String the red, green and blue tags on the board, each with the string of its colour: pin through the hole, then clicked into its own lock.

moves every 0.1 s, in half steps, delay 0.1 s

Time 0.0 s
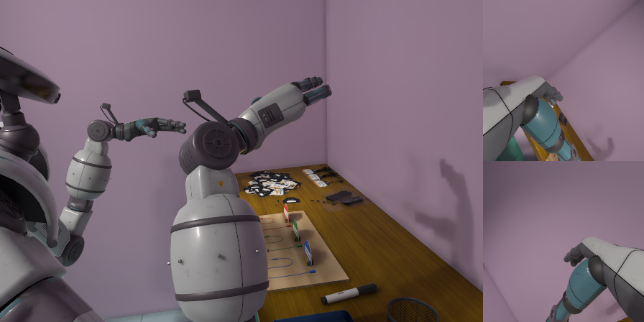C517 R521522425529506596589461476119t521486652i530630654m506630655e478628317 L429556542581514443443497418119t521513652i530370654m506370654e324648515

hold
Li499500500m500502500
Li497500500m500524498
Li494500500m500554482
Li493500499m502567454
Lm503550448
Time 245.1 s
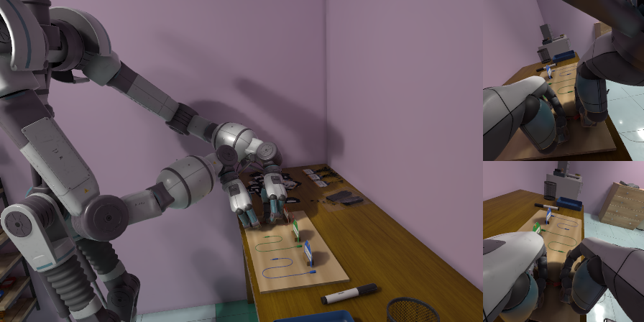C517 R501632497533594506499507400000t522552631i532563634m509557576e400590442 L511634500479595477467515593000t524450631i528434635m509444579e432556603

Rt502503498i499496498m500499502 Lt501496498i502506497m500500502
Rt503512494i501488493m500498505 Lt501494498i502507497m500499499
Rt505520489i503481487 Li501507497m500499497
Lm500500497
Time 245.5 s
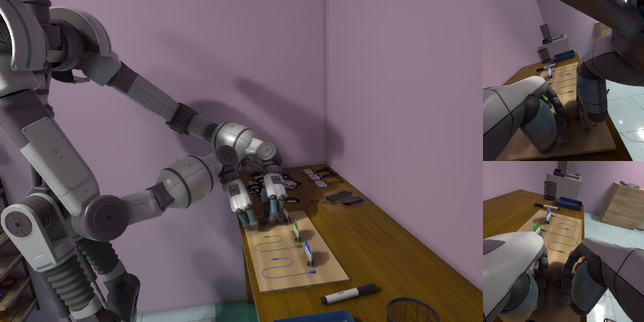C517 R501632497533594506499507400000t522550631i529564634m509556577e401590442 L511634500479595478467515593000t525450631i529435634m509445583e432556603

Ri504483488 Lt500494498m500500497
Rm500500499
Rt506520489i504482488
hold
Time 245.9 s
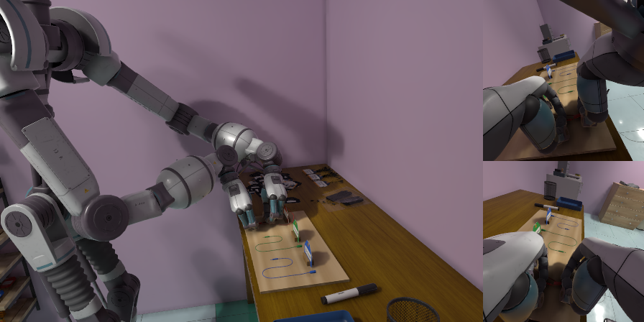C517 R501632497533594506499507400000t522551631i528563634m509556580e401590442 L511634500479595478467515593000t525450631i529435635m509445580e432556603

Lt500496498i500505497m500499498
Rt506520489 Lt500501500i500500499m500499497
Rt505518490i504484489m500501499 Lm500500501
Rt504513493i503488492m500501497 Lt500502501i500499500m500501505
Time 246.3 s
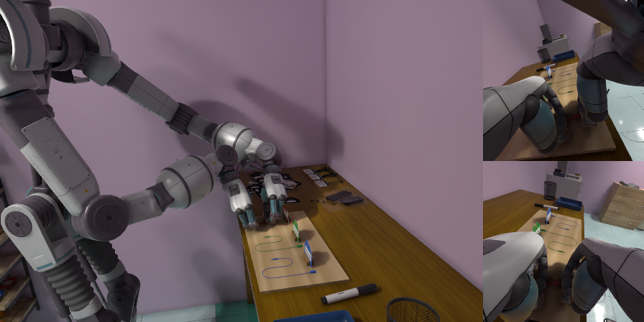C517 R501632497533594506499507400000t522551631i528564634m509555579e401590442 L511634500479595478467515593000t524450631i528435635m509444577e432556603

Rt504509495i503492495 Lm500501506
Rt503504497i502496497m500501497 Lm500501505
Rt502500499i500500499m500501497 Lt500498499i501504498
Rt501497500i496504501m499500500 Lt500495498i501507496m499500500
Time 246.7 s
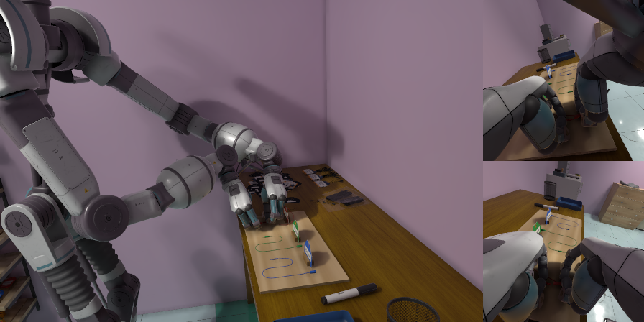C517 R501632497533594506499507400000t523551631i533563634m509557576e400590442 L511634500479595478467515593000t525451631i528433635m509445583e432556603

Rt501497501i498503501m500498505 Li501507496m500500497
Rt501502499i500498499m500498508 Lt500499500i500502499
R498502501t503510495i502491495 Lt500497499i500504498m500500496
R497502499t503513494i502488493m500500502 Lt501495498i501506497m500499498
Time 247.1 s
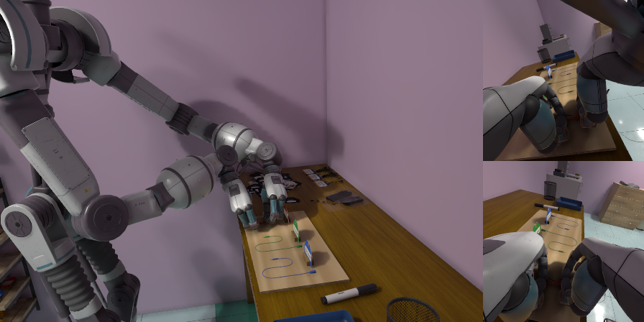C517 R501632497533594506499507400000t523549631i529566634m509556577e400590442 L511634500479595478467515593000t524450631i528435634m509445582e432556603

R496500500t502511496i500490495m500500499 Lt501494498m500499498
R496500500t502509496i499492496m500500498 Lt500498500i501503499m500499497
Rt503508497i502493497m500501498 Lt500501501i500499500m500499499
Lt500502501m500501502
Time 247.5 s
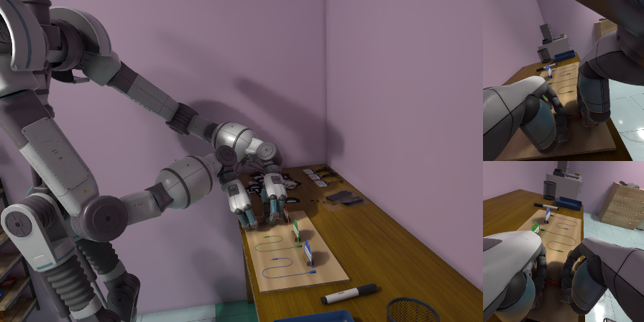C517 R500632497533594506499507400000t523551631i532564634m509555580e400590442 L511634500479595478467515593000t525450631i529435635m509444578e432556603

Rt503507497 Lm500501505
Rm500500499 Lt500501500i500502499m500501506
Ri499493497 Lt500497499i501505498
Rt503507498
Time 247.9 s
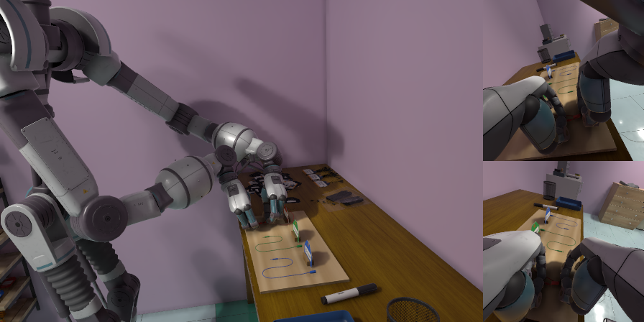C517 R500632497533594506499507400000t523551631i531564634m509556579e400590442 L511634500479595478467515593000t525450631i528433635m509445582e432556603

Rt502506498i499494497m500500499 L500502500t500502500i500499499m500501503
Rt502503499i499497498m500501498 L500500500t499508501i498491500m500500507
Rt502506497i500493496m500500499 L500498500t499511502i498488501m500500507
Rt503507497 L500498500501502502500m500500506
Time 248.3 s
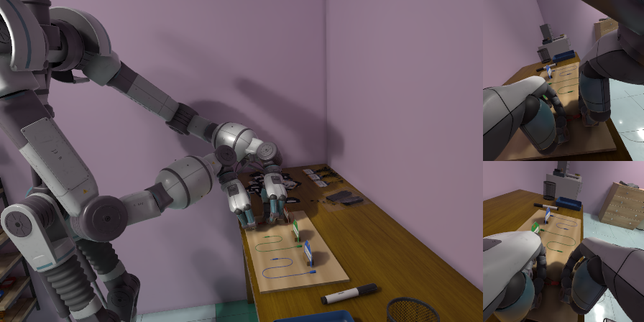C517 R500632497533594506499507400000t523551632i529564635m509556578e400590441 L511634500479595478467515593000t524452631i528432634m509446587e432556603

Rm500499501 L496498500505510502500t500507502i499496501
L493500499508514502500
L495502498505512502500i500501500
L496504500t500500501
